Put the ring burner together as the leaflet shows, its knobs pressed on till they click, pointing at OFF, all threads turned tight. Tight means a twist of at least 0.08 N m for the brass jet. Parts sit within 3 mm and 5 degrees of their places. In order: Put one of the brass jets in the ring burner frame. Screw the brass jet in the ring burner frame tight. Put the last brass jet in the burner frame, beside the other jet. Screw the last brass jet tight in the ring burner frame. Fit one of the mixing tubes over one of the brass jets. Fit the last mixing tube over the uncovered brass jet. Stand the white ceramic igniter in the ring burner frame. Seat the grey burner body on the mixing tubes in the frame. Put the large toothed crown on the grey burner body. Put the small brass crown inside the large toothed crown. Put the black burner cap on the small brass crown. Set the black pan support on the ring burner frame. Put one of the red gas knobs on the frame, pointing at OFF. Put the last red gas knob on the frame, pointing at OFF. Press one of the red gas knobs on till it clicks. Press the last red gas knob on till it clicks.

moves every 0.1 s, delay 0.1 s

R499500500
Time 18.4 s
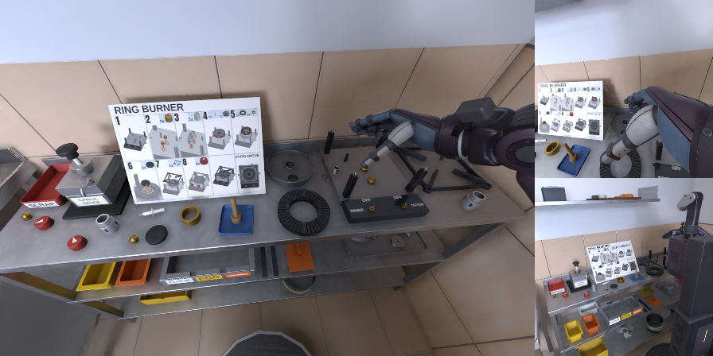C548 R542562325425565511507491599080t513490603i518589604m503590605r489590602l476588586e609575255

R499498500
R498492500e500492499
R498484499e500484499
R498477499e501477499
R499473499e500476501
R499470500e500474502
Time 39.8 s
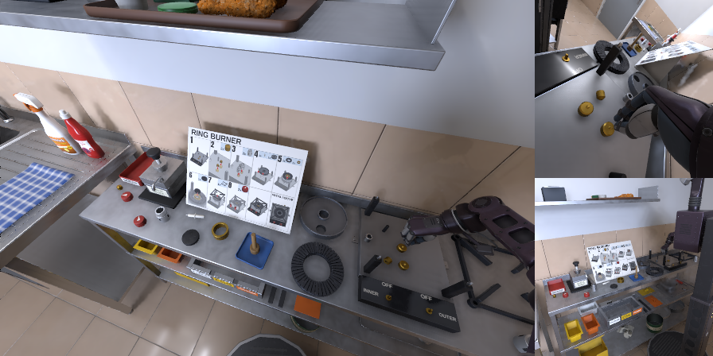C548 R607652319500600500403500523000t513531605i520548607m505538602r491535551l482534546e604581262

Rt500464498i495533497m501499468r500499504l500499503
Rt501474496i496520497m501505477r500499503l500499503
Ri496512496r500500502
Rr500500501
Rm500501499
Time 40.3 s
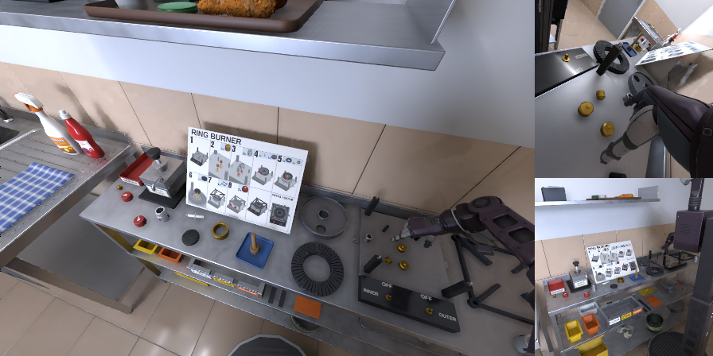C548 R607652319500600500403500523058t513491604i514586605m505536563r492534555l482532550e604581262

hold
Rt500502501i500498501
R497499498498504502500
R494499497495508504500t500504501i500495501
R493499496493511505500
R492500496493511505500t500503501i500496501
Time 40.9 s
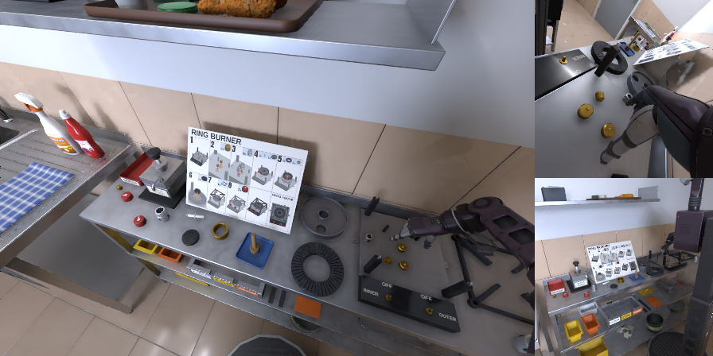C548 R606652319498600498404499528057t513492604i512586605m505536562r492534555l482532550e604581262

R492500495493512505500t500503500
R492500495493512506500i500495500
R492499495493512506500t500503500i500496500
R492500495493511506500t500504500i500496500
R492500495493511505500t500505500i500497500
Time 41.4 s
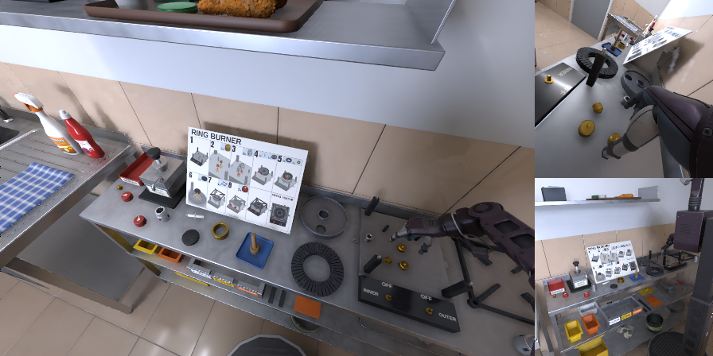C548 R603652317489599488410495544049t513496605i513580606m505536562r492534555l482532550e605582260

R492500495493512505500i500496500
R493500495493512505500t500504500i500496500
R493499496493512506500t500504500i500496500
R492500495493511506500t500504500i500496500
R492500495493511505500t500504500i500496500
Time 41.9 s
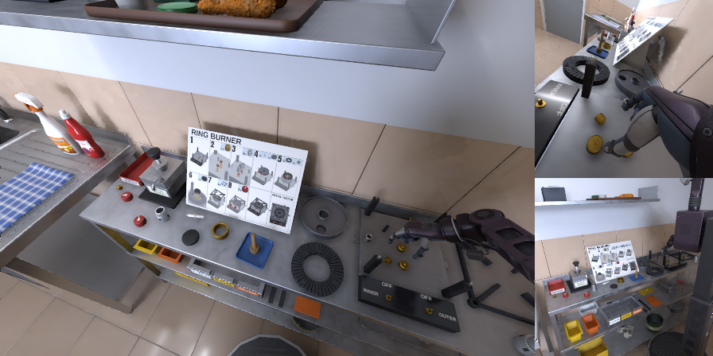C548 R600652315477595480421493561041t513502605i513574605m505536562r492534555l482532550e606583257

R492500495493511505500t500503500i500496500
R493500495492512505500t500503500i500496500
R493500495492512506500t500503500i500496500
R492500495493512506500t500504500i500495500
R492500495493511505500t500504500i500496500
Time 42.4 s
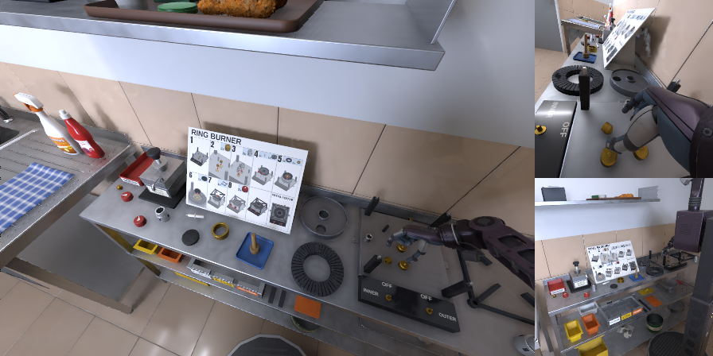C548 R596652312464590474435495575032t513507605i513568605m505536562r492534555l482532550e607583254

R493501495493511505500t500504500i500495500
R494505495494510504500t500504500i500497500
R494509496495508504500t500504500e499502499
R496508497497505502500t500504500
Rt500504499i500495499
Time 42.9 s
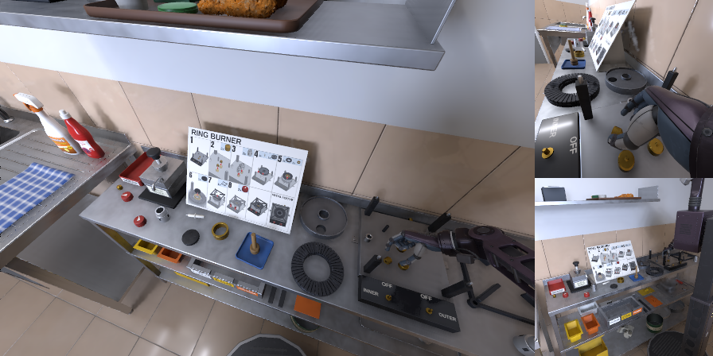C548 R593654310451583472450500587023t513514605i513562606m505536562r492534555l482532550e608583251

R499500500t500502500i500499500
R499499500500500500500
Ri500502500
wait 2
R499507500500504500500
R499514501500507500500
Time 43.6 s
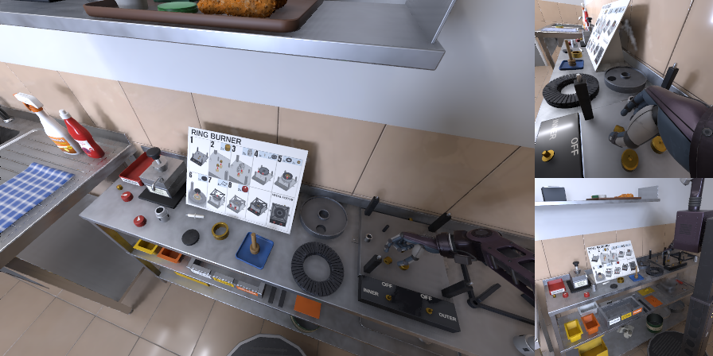C548 R592655310450582472452500588020t513516605i513562605m505536562r492534555l482532550e608583252

R498520500500507500500
R499518500e491518501
R498512500
hold
hold
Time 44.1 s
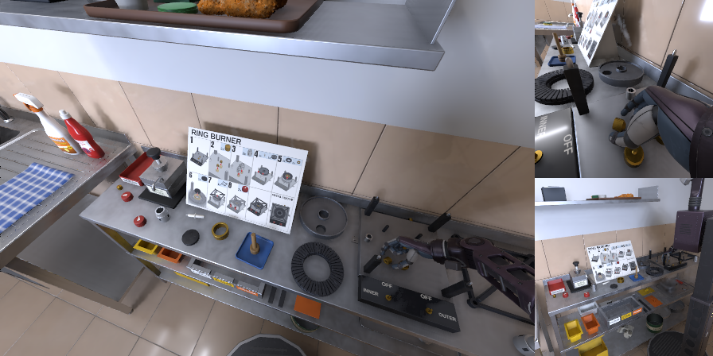C548 R592662310448582476458500591020t513516605i513562605m505536562r492534555l482532550e605589252

Rt500506500i500496500
hold
Ri500496500
Rt500505500i500496500
R499500499t499504500i499496500
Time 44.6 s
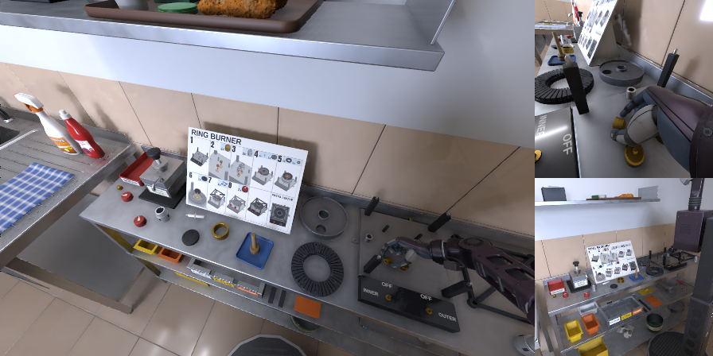C548 R592662310448582476458500591013t513522605i513558605m505536562r492534555l482532550e605589252

Rt500504500i500496500
Rt499505500i500496500
R499499500t500505500
Rt500504499i500496499
Rt501508497i501492497m500500498r500500498l500501499
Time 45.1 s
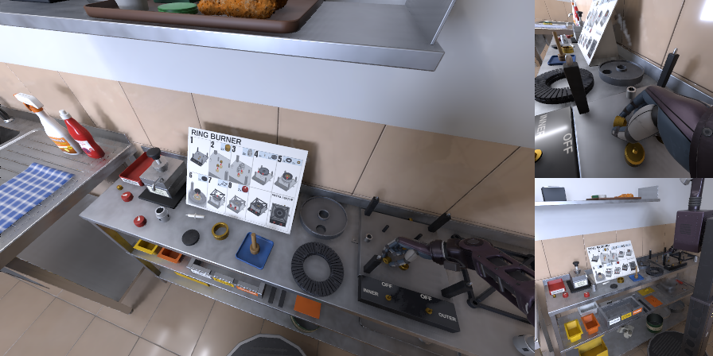C548 R592662310448582476458500591007t513526605i513555606m505536562r492534555l482532550e605589252

Rt501512496i502488496m500500497l501500498
Rr500500497
Rt501512496m500500497l501500498
Rr500500498l501500498
Rm500500497r500500498
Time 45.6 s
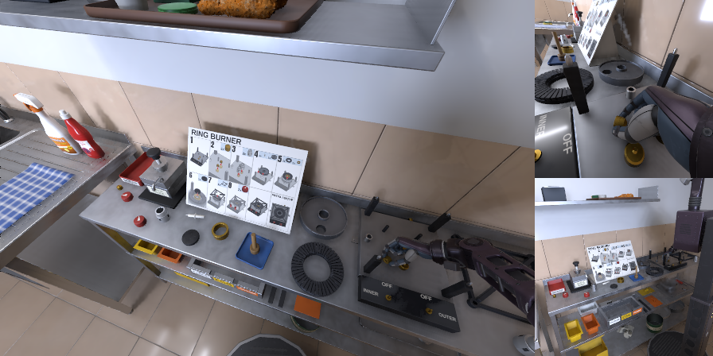C548 R592662310448582476458500591005t513527604i513553605m505537559r492534552l483533548e605589252

Rr500500498l500500498
R499492500
R499479499501500498500m500500498r500500498l500500498
R499470499502502494500
R499471498503504488500
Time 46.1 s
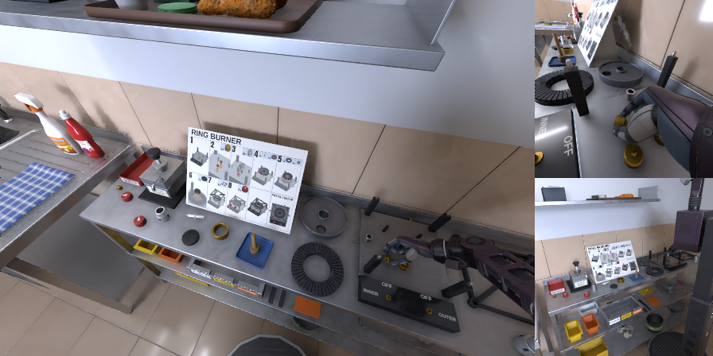C548 R592660310448582476459500591005t513527604i513554605m505537556r492533550l482533545e606587250

R500478499502505484500m500500498r500501499l500501499
R503486499500504481500
R506492501496503481500
R508496501494502481500m500501499r500501499l500501499
R509497501492502481500
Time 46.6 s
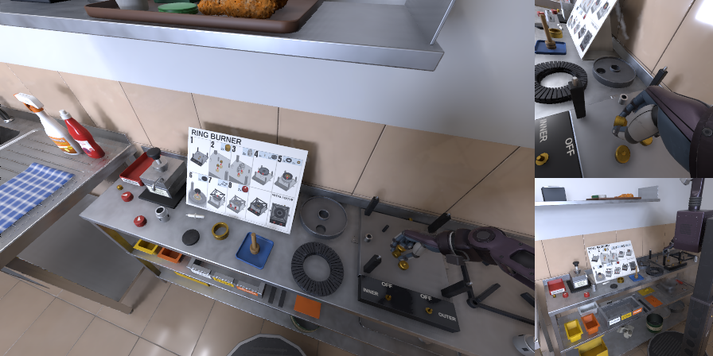C548 R594651310469593479465509593005t513527604i513554605m505537554r492534548l482534544e613573243

R509498501492502481500
R510499501493502480500
R511500501495503480500t502511497r499501499l500501500
R513500500498503479500
R514500499501504479500
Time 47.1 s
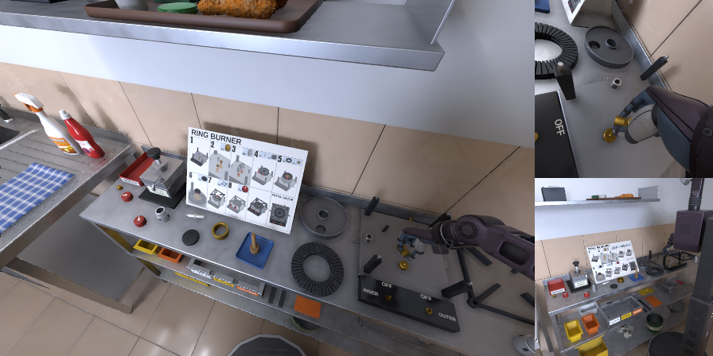C548 R599650310495595470473528592006t513527604i513554605m505538553r492535548l482534543e613570245

R515499499505504480500
R514499499508504481500
R514500498511503483500
R513500498514502484500
R513500498515502485500
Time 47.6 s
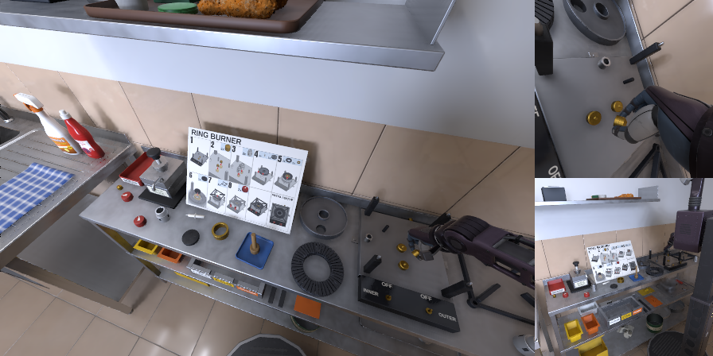C548 R608651310526594476490527596006t513527604i513554605m505538553r491536547l482535543e614569243

R512501498515502485500
R511502498514503485500
R509505499513503483500
R506508500510503482500
R503512501507504481500
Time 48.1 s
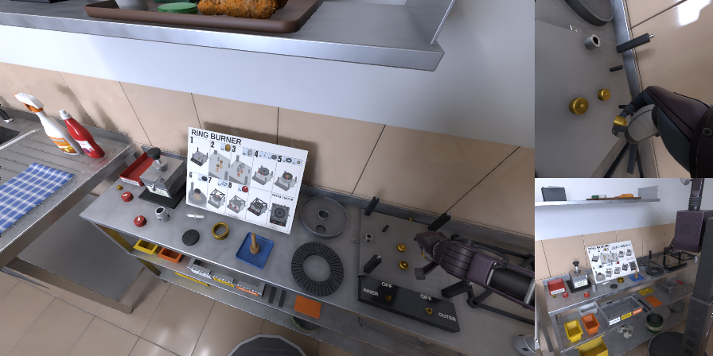C548 R615651310548588495498507600006t513527604i513554605m505538553r491536547l482535543e614569239

R501515501504505482500
R499519500502505485500e490526515
R498517500500504490500
hold
hold
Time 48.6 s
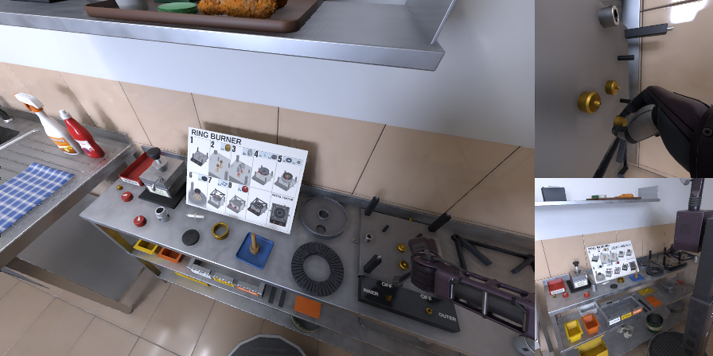C548 R616658310567574497505500600006t514527604i513554605m505538553r491536547l482535543e610580244

hold
hold
hold
R499500500500500499500
hold
hold
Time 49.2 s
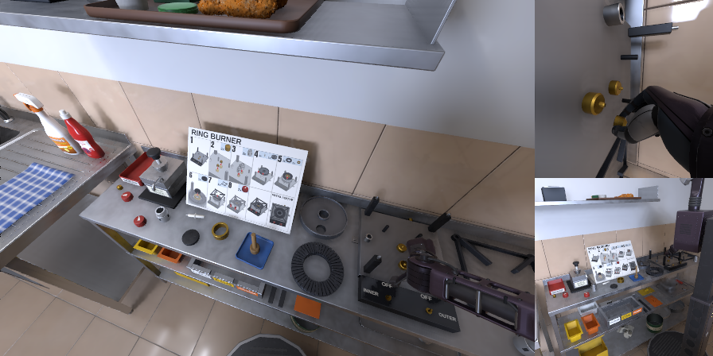C548 R616659310569572496506500600006t514527604i513554605m505538553r491536547l482535543e610581245

hold
R499502500
R499505500
R499507501
R499507501
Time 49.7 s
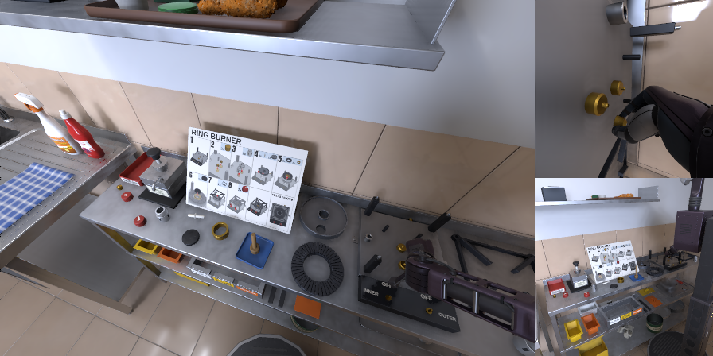C548 R616660310570572496506500600006t514527604i513554605m505538553r491536547l482535543e610582245

R499505500
hold
hold
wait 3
R500499501
hold
